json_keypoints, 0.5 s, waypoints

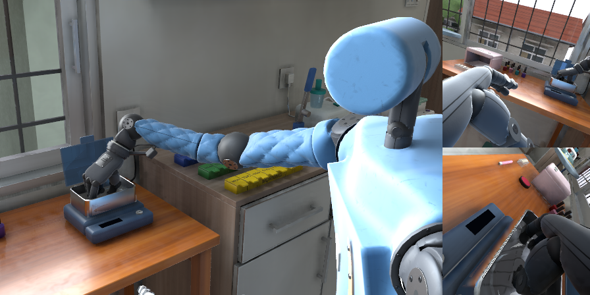R 709 -443 769, 9 -5 -99, 63 78 1, 0, tips 17 36 107, 25 53 109, 6 44 64, -14 43 57. L 448 42 841, 5 -86 -51, -96 10 -25, 96, tips 17 13 122, 29 -106 123, 6 -107 125, -18 -107 121. Camera 356 688 1381, 3 -93 -36, -100 -5 4
{"right": {"points": [698.5, -436.0, 888.5, 703.1, -450.4, 769.0, 715.7, -434.8, 769.3], "thumb": [16.9, 35.6, 107.3], "index": [24.5, 53.5, 109.0], "middle": [5.6, 44.4, 63.8], "ring": [-13.6, 42.8, 56.6]}, "left": {"points": [443.0, 145.0, 902.0, 392.6, 47.6, 826.3, 504.2, 36.1, 855.6], "thumb": [16.8, 12.6, 122.0], "index": [29.1, -106.0, 123.5], "middle": [5.6, -106.9, 124.6], "ring": [-18.0, -107.0, 121.0]}}

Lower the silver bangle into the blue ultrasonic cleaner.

{"right": {"points": [698.7, -435.5, 888.2, 701.3, -452.4, 768.7, 717.7, -432.0, 769.1], "thumb": [17.3, 30.2, 107.4], "index": [25.8, 63.0, 108.8], "middle": [5.6, 43.8, 74.5], "ring": [-13.2, 40.6, 66.3]}, "left": {"points": [442.6, 145.1, 901.6, 392.4, 47.6, 826.0, 504.0, 36.1, 855.6]}}
